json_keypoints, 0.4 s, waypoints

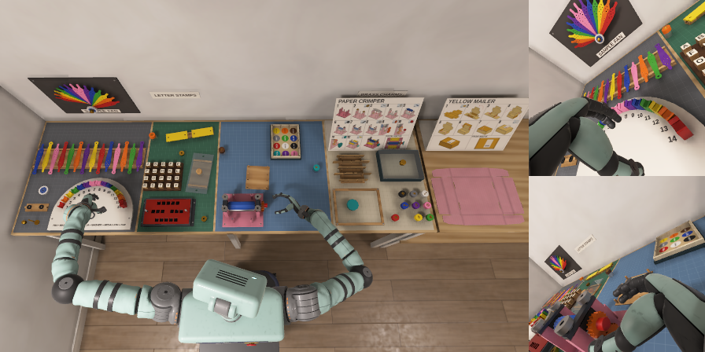R 475 -165 120, -11 98 -17, 98 9 -15, 65, tips 13 1 105, 20 78 105, 5 78 105. L 479 639 150, 0 -1 -100, -88 -47 1, 59, tips 13 -3 105, 20 -75 106, 5 -75 105. Base. Camera 107 -100 1420, 37 -1 -93, -2 -100 0
{"right": {"points": [488.7, -282.2, 139.9, 433.5, -168.3, 126.3, 517.3, -161.0, 113.3], "thumb": [12.7, 0.6, 104.8], "index": [20.3, 78.5, 105.4], "middle": [5.3, 78.3, 105.2]}, "left": {"points": [478.9, 639.9, 270.0, 443.6, 620.1, 150.2, 513.7, 657.5, 149.7], "thumb": [12.5, -3.1, 104.5], "index": [20.0, -75.0, 105.5], "middle": [5.2, -75.2, 105.5]}, "base": [0.0, 0.0, 0.000]}

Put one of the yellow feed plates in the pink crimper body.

{"right": {"points": [494.4, -278.6, 167.4, 424.3, -180.2, 124.7, 512.1, -159.0, 124.9], "thumb": [12.8, -2.0, 104.6], "index": [20.3, 81.4, 105.2], "middle": [5.2, 81.3, 105.1]}, "left": {"points": [479.1, 663.0, 266.7, 445.2, 641.4, 146.8, 512.4, 684.4, 146.6], "thumb": [12.6, -2.6, 104.4], "index": [20.0, -75.2, 105.5], "middle": [5.2, -74.2, 105.4]}, "base": [0.0, -0.2, 0.000]}
